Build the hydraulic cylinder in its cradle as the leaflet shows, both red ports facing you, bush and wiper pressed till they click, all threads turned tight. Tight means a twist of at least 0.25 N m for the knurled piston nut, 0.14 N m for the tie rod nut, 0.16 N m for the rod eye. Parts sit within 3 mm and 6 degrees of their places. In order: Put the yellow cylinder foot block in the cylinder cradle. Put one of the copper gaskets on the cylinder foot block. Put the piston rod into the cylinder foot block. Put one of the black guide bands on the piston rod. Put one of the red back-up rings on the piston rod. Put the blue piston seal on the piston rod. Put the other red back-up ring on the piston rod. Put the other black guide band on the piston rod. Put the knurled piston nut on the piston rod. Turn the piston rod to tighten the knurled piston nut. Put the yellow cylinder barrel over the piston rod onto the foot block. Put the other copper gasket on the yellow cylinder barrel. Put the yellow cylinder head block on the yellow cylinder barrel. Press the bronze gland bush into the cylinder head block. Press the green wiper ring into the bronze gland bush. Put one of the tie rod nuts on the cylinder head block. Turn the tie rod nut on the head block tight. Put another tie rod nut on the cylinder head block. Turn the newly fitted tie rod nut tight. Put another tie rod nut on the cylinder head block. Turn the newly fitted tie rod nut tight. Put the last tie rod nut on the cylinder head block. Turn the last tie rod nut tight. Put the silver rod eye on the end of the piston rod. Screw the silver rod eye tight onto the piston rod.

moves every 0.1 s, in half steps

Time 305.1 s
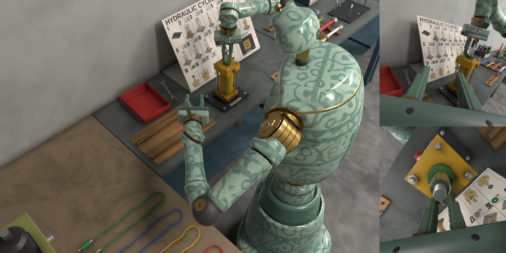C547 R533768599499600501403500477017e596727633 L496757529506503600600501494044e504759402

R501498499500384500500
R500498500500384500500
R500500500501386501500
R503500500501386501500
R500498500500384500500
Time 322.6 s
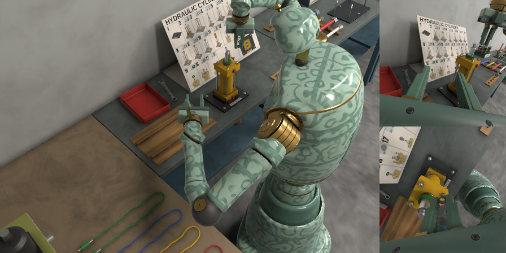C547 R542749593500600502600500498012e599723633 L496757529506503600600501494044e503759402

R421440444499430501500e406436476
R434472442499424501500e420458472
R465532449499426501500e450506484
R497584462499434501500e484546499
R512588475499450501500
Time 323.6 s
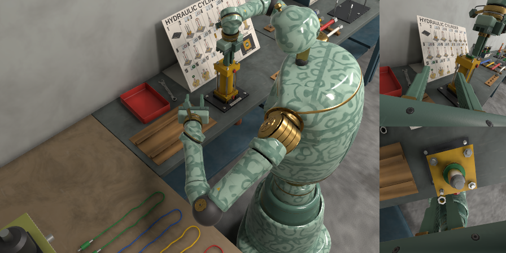C547 R533761578499600501574500568012e582722629 L496757529506503600600501494044e504759402

R500506500500478500500
R500512500500452500500
R500514503500434500500
R502516504500430500500
R501516501500448500500
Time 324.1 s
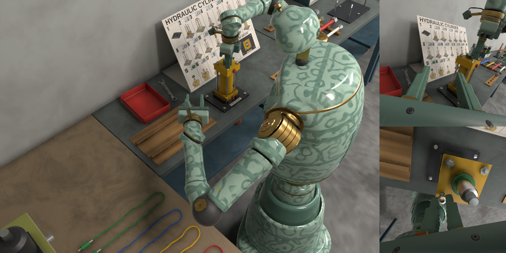C547 R533765579499600501533500595012e583721629 L496757529506503600600501494044e504759402

R500516500500472500500
R500516500
R500516500
hold
hold
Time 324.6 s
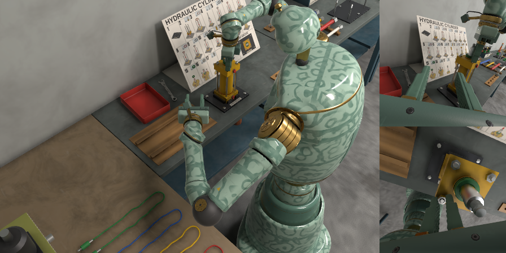C547 R533768579500600501525500597012e584722630 L496757529506503600600501494044e504759402

R499504499500546500500e499516501
R499504499500592500500
R497504497500610500500
R497504497500614500500e490528496
R496504499500614500500
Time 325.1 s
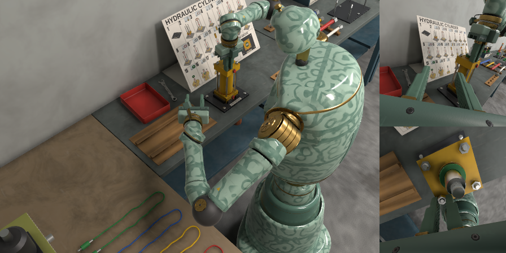C547 R532768578500600501590500544012e582727629 L496757529506503600600501494044e504759402

R496504499500612500500
R497504500500612500500e491530495
R496504502500614500500
R496504502500614500500e496516496
R496504502500612500500e499504499
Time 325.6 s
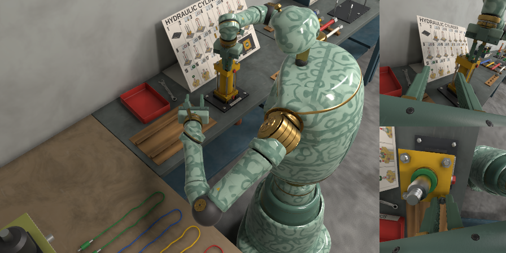C547 R531768578500600501583500444012e580733628 L496757529506503600600501494044e504758402

R497504503500612500500e500500500
R497504503500612500500
R499504504500614500500e503504500
R499504504500614500500e504500501
R499504504500614500500e504502501
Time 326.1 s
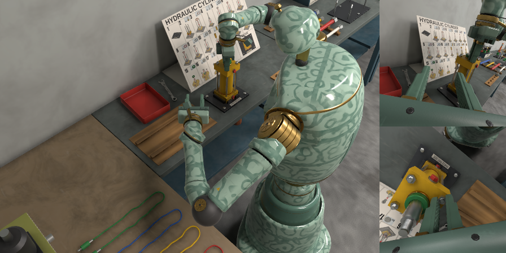C547 R531768579500600500493500400012e580733628 L496757529506503600600501494044e503758402

R500504506500612500500e504504501
R502504504500612500500e503502500
R502504504501614499500
R503504503500614500500e506506500
R503504503500612500500e507498501
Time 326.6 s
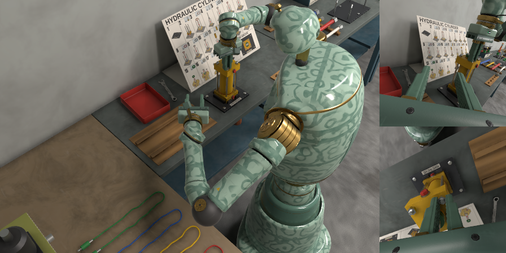C547 R531768580499600500410499456012e581734628 L496757529506503600600501494044e504759402

R503504503500612500500e506498503
R504504501499612499500e504502501
R504504501500614497500e501502501
R503504500501614499500e501502501
R503504500500614500500
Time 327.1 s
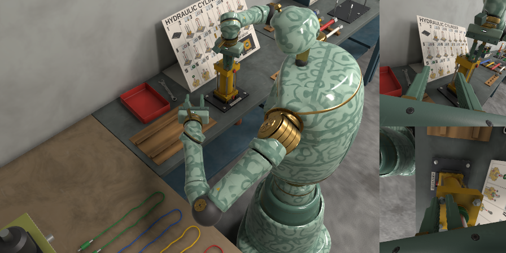C547 R532768580499600500417499556012e582734629 L496757529506503600600501494044e503759402

R503504500500604500500
R501504499500566500500
R500504500500526500510
R500504500500506500505
R497502503
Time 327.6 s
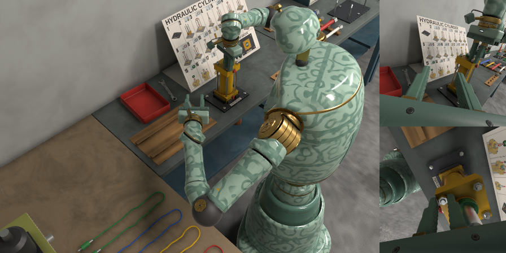C547 R532768579499600500445499584017e582737628 L496757529506503600600501494044e503759402

R496498502500500497500
R494494497501492499500
R496494499500450500500
R499498499500408500500
R500500500500390500500
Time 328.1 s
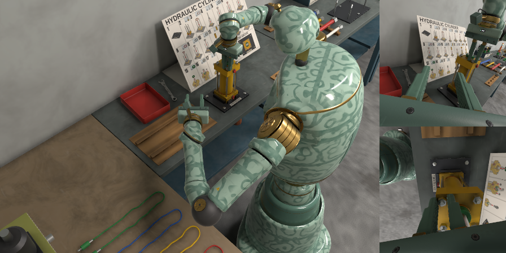C547 R532768579500600500413500550017e581733628 L496757529506503600600501494044e503758402

R501498499500386500500
R501498499499384501500
R500498500500384503500
R500498500501384501500
R500498500500386500500
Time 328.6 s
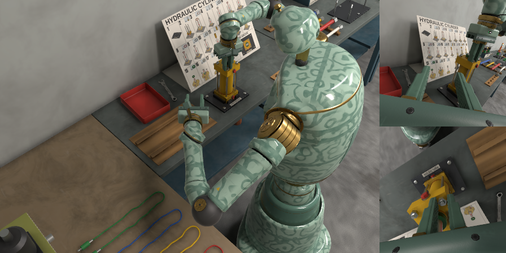C547 R532768579500600501416500446017e582726629 L496757529506503600600501494044e503759402

R500500500500386500500
R501500501499384501500
R503498500499384501500
R501498499500386500500
R500498497500386500500
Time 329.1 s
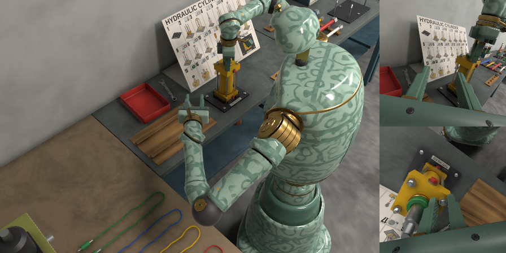C547 R532768579500600500509500400017e583720630 L496757529506503600600501494044e503759402

R500500500500386500500
R500500500500384500500
R500498500499384501500
R501498499499386501500
R503500500500386500500
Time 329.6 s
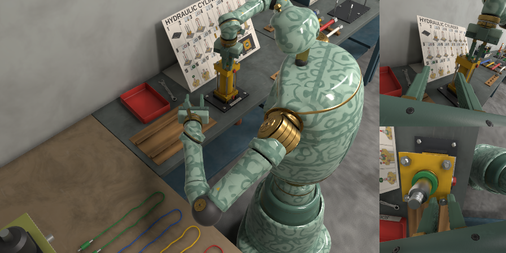C547 R532768579500600500592500461017e584715629 L496757529506503600600501494044e503759402

R501500499500384500500
R500498500500384500500
R500498500500384500500
R500500500499384501500
R501500499500386500500
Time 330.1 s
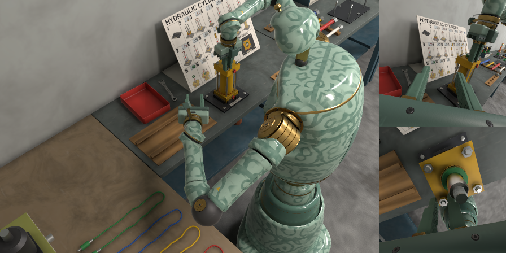C547 R532768579500600500577500564017e585711629 L496757529506503600600501494044e503759402

R500498500500394500500
R500498500500432500500
hold
hold
hold
R501498499500500500483
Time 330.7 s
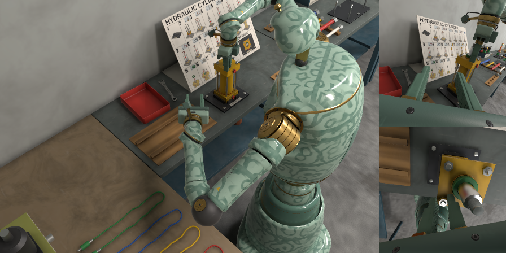C547 R532768579500600500545500589017e585709628 L496757529506503600600501494044e503759402

hold
hold
hold
R501500499500526500500
R501500499500572500500
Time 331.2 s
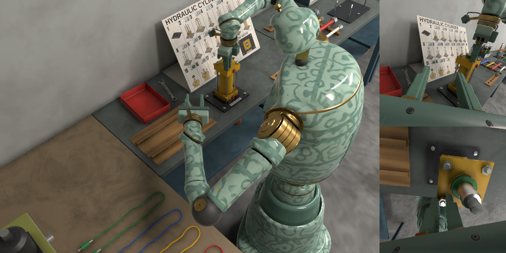C547 R532768579500600500551500586012e585709629 L496757529506503600600501494044e503759402

R500500500500604500500
R500500497500616500500
R499500499500616500500
R499500499500614500500
R499500499500616500500
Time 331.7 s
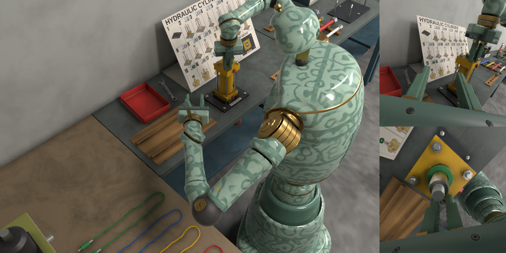C547 R532768579500600500600500499012e584714629 L496757529506503600600501494044e503759402

R499500499500616500500
R499500499500616500500
R499500499500614500500
R499500499501614501500
R499500499501616501500
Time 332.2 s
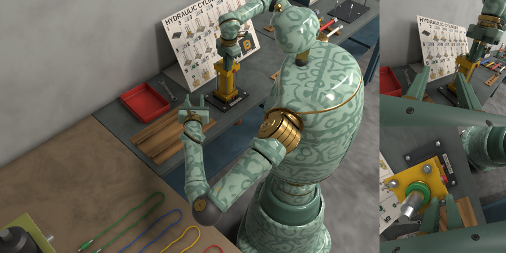C547 R532768579500600500545500411012e584718629 L496757529506503600600501494044e503759402

R499500499500616500500
R499500499500616500500
R497500500500616500500
R499500501500614500500
R499500501500616500500
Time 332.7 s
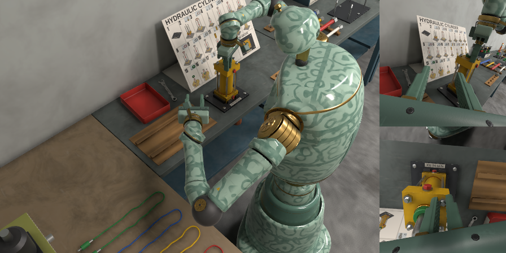C547 R532768579500600500442500419012e583724630 L496757529506503600600501494044e503759402

R499500501500616500500
R499500501501616499500
R499500501501614499500
R499500501500616500500
R499500501500616500500
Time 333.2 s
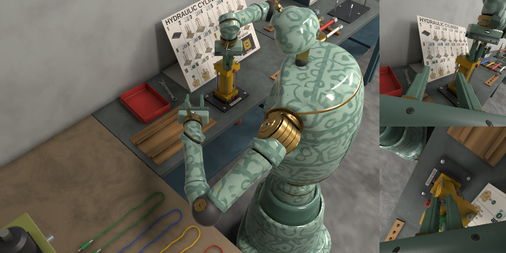C547 R532768579500600500401500514012e582730629 L496757529506503600600501494044e503759402

R500500503501616499500
R500500503501616499500
R501500501500588500500
R501500501500542500500
R501500501500512500510
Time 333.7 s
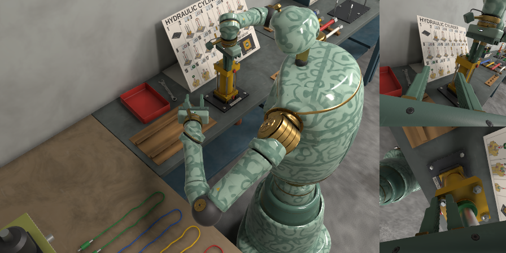C547 R532768579500600500445500583012e580736628 L496757529506503600600501494044e503758402

R501500501500500500505
hold
hold
R500498500500474500500
R500498500501428501500
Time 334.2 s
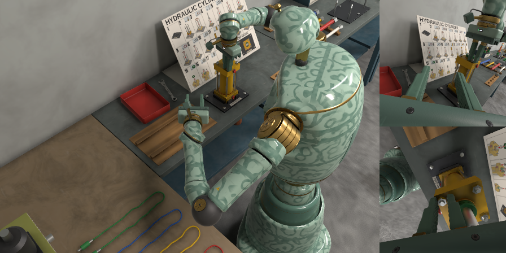C547 R532768579500600500439500579017e581735628 L496757529506503600600501494044e503759402

R501500499501396501500
R501500499500386500500
R501498499500384500500
R500498500500384500500
R500498500500384500500
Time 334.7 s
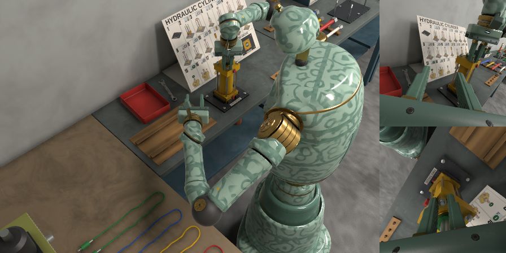C547 R532768579500600500401500487017e582728629 L496757529506503600600501494044e503759402

R500498500500386500500
R501498499499386501500
R501500499499386501500
R501500501500386500500
R500498500501384501500
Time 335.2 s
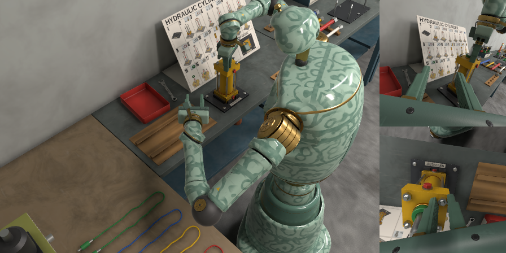C547 R532768579500600500466500406017e583722629 L496757529506503600600501494044e503759402

R500498500499384501500
R501498499500384500500
R501498499500386500500
R501500499500386500500
R500500500500386500500
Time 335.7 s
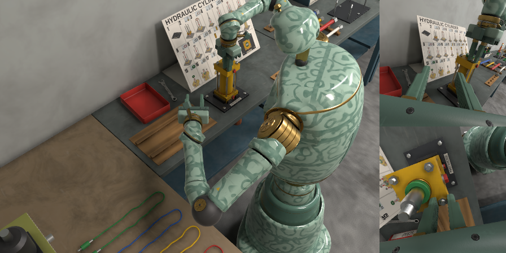C547 R532768579500600500567500426017e584716629 L496757529506503600600501494044e503759402

R500498500499384501500
R500498500499384501500
R501500499500386500500
R501500499500384500500
R500498500500384500500
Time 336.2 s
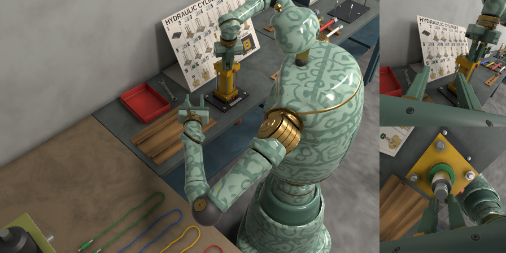C547 R532768579500600500597500526017e584712629 L496757529506503600600501494044e503759402

R501498501500386500500
R501500499500386500500
R500498500500410500500
R500498500500456500500
hold
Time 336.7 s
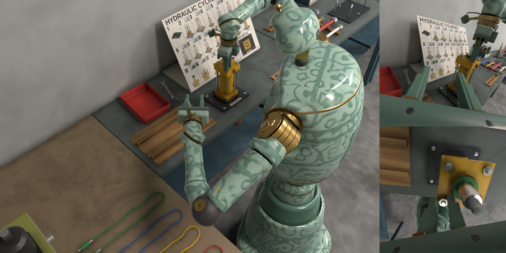C547 R531768579500600500545500589017e585709628 L496757529506503600600501494044e503759402

hold
R501500499500500500483
hold
hold
hold
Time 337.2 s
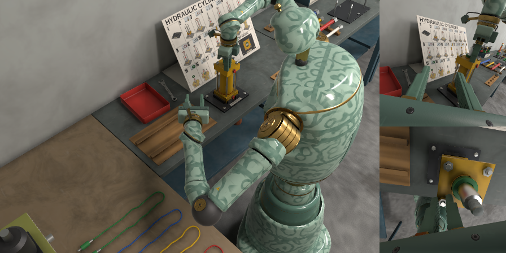C547 R532768579500600500544500590012e585709628 L496757529506503600600501494044e503759402

R501500499500510500500
R501500499500550500500
R501500499500592500500
R501500499500610500500
R500500497500616500500
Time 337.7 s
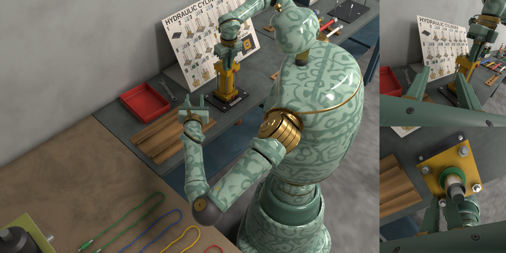C547 R532768579500600500591500542012e585711629 L496757529506503600600501494044e503759402

R500500497500616500500
R500500497500616500500
R500500497500616500500
R499500499500616500500
R499500499500616500500
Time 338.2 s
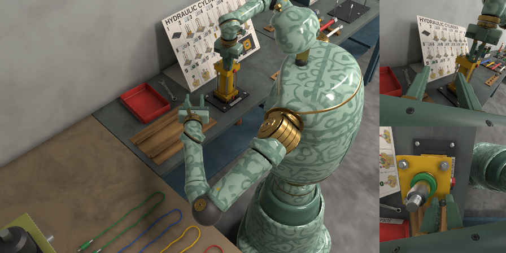C547 R532768579500600500579500438012e584716629 L496757529506503600600501494044e503759402

R499500499500616500500
R499500499500616500500
R499500499500616500500
R499500499500616500500
R497500500500616500500
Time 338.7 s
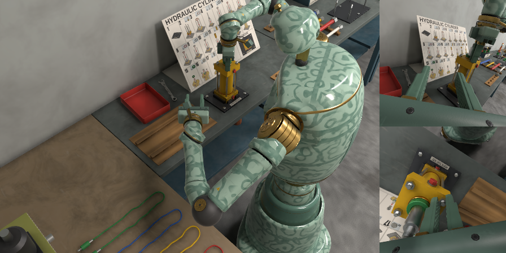C547 R532768579500600500482500402012e583721630 L496757529506503600600501494044e503759402

R497500500500616500500
R497500500501616501500
R499500501501616501500
R499500501500616500500
R499500501500616500500
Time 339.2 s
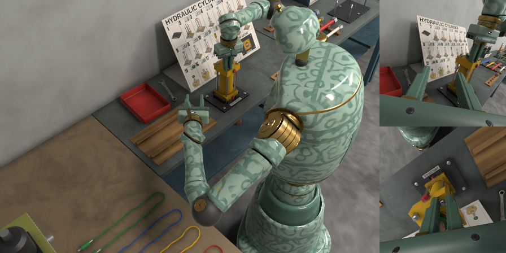C547 R532768579500600500404500471012e582727629 L496757529506503600600501494044e503759402

R499500501500616500500
R499500501500616500500
R500500503500616500500
R500500503500616500500
R500500503500608500500
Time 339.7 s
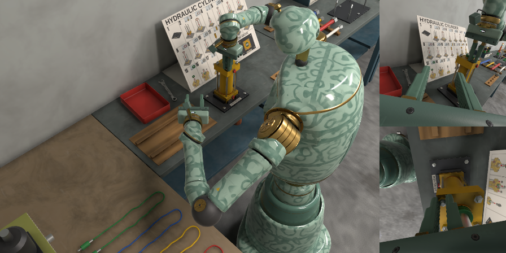C547 R532768579499600500429500571012e581734628 L496757529506503600600501494044e503759402

R501500501500568500500
R501500501500524500510
R501500501500504500505
R501500501500492500500
R501500501500450500500
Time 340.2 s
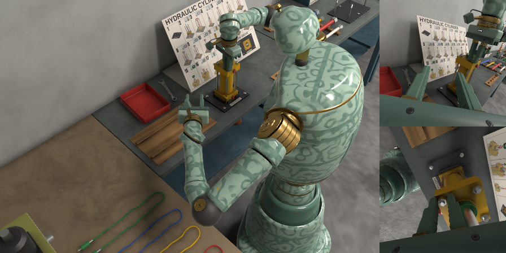C547 R532768579499600500439500580017e581735628 L496757529506503600600501494044e503759402

R500498500500408500500
R500498500500388500500
R501498499500384500500
R501498499500384500500
R501500499501384501500
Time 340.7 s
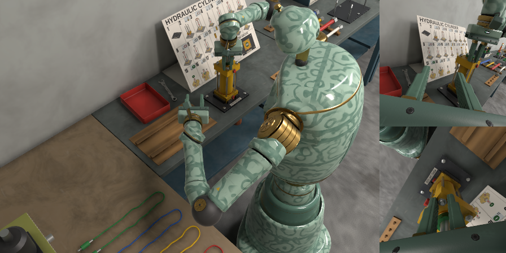C547 R532768579500600500401500487017e582728629 L496757529506503600600501494044e503759402

R500500500499386501500
R500498500499386501500
R500498500500386500500
R501498499500384500500
R501500499500384500500
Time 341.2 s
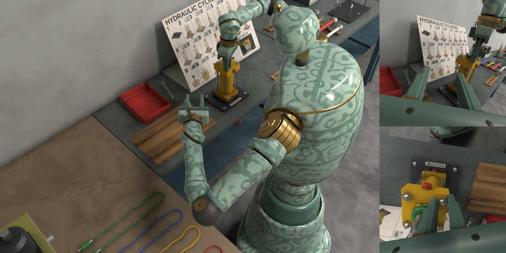C547 R532768579500600500466500406017e583722629 L496757529506503600600501494044e503759402

R501500501499386501500
R500498500499386501500
R501498499500384500500
R501498499501384501500
R500498500499384501500
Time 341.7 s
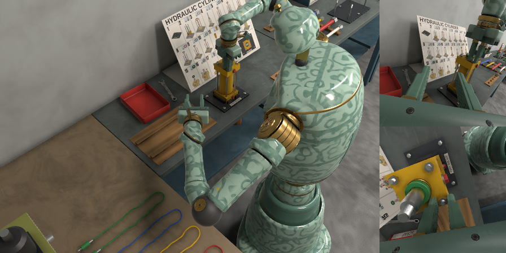C547 R532768579500600501568501426017e584717629 L496757529506503600600501494044e503759402

R500500500500384500500
R500500500500386500500
R501498499500386500500
R501498499500384500500
R501500499500384500500
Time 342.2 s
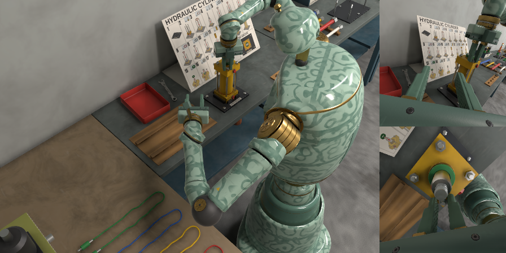C547 R532768579500600501597500526017e584712629 L496757529506503600600501494044e503759402

R500500500500384500500
R500498500500384500500
R500498500499394501500
R500500500500434500500
R503500500500476500500
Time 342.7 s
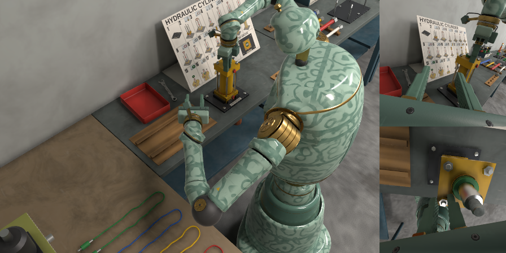C547 R531768579500600500545500589017e585709628 L496757529506503600600501494044e503759402

hold
hold
R500498500
hold
R500498500500500500483
hold
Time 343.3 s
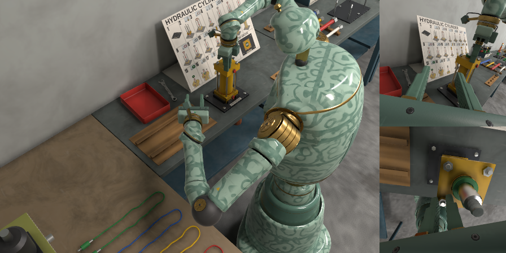C547 R532768579500600500545500589012e585709628 L496757529506503600600501494044e503759402

hold
hold
R501500499500508500500
R501500499500548500500
R501500499500592500500
R501500499500612500500
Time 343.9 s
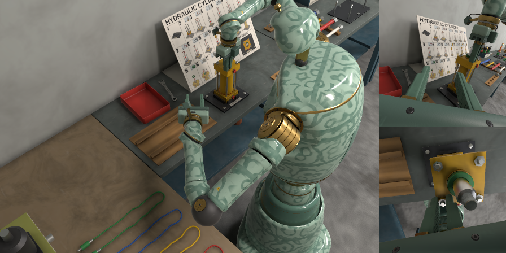C547 R532768579500600500573500568012e585710629 L496757529506503600600501494044e503759402

R500500497500616500500
R500500497500616500500
R500500497500614500500
R500500497500614500500
R499500499500616500500
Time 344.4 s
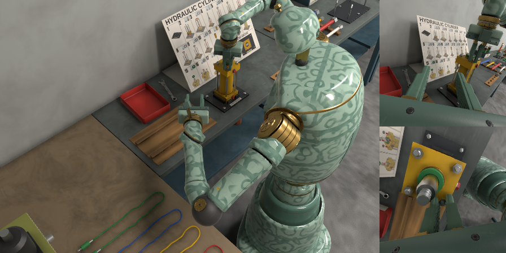C547 R532768579500600501594500467012e584715629 L496757529506503600600501494044e503759402

R499500499500616500500
R499500499499614501500
R499500499499614501500
R499500499500616500500
R499500499500616500500
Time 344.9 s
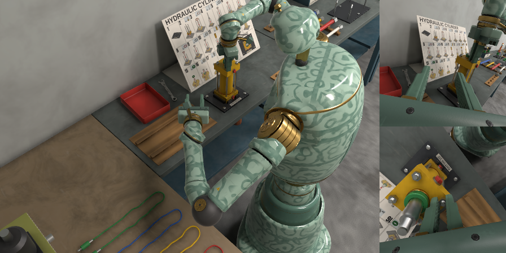C547 R532768579500600500514500401012e584720630 L496757529506503600600501494044e503759402

R497500500500616500500
R497500500500616500500
R497500500500616500500
R499500501500614500500
R499500501500614500500
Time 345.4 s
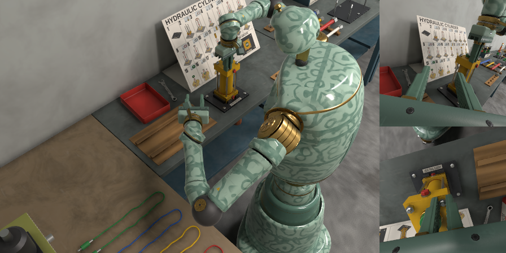C547 R532768579500600500419500442012e583726629 L496757529506503600600501494044e503759402

R499500501500616500500
R499500501501616499500
R499500501501616499500
R500500503500616500500
R500500503500616500500
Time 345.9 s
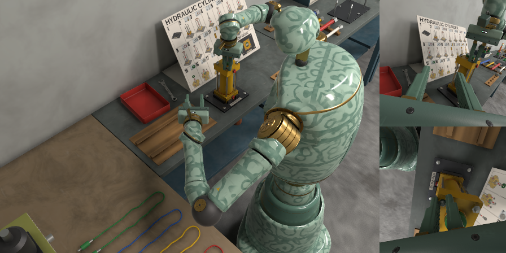C547 R532768579500600500411500546012e581732629 L496757529506503600600501494044e503759402

R500500503500608500500
R501500501500566500500
R501500501500524500510
R501500501500504500505
hold
